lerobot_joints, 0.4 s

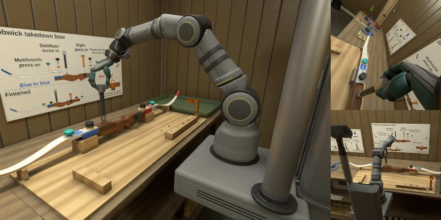R joints -7 31 -14 69 43 66 -72, 583 71 248, 0 0 -100, 58 81 0, 23, tips 13 21 104, 20 56 105, 6 57 105. Torso joints 582. Base. Camera -30 578 388, 50 -82 -29, -85 -53 3
{"j1.pos": -6.5, "j2.pos": 31.0, "j3.pos": -14.3, "j4.pos": 68.7, "j5.pos": 42.6, "j6.pos": 66.0, "j7.pos": -71.7, "grip.pos": 28, "thumb_x.pos": 13.1, "thumb_y.pos": 21.3, "thumb_z.pos": 104.5, "index_x.pos": 20.0, "index_y.pos": 55.9, "index_z.pos": 105.3, "middle_x.pos": 5.8, "middle_y.pos": 57.2, "middle_z.pos": 105.0, "t1.pos": 581.9, "forward.pos": 0.0, "left.pos": 0.0, "turn_left.pos": 0.0}

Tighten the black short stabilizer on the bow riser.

{"j1.pos": -40.3, "j2.pos": 22.4, "j3.pos": -40.6, "j4.pos": 86.3, "j5.pos": 13.4, "j6.pos": 40.3, "j7.pos": 2.5, "grip.pos": 9, "thumb_x.pos": 16.0, "thumb_y.pos": 47.8, "thumb_z.pos": 95.0, "index_x.pos": 18.0, "index_y.pos": 42.9, "index_z.pos": 101.3, "middle_x.pos": 4.7, "middle_y.pos": 44.8, "middle_z.pos": 100.0, "t1.pos": 581.3, "forward.pos": 0.0, "left.pos": 0.0, "turn_left.pos": 0.0}
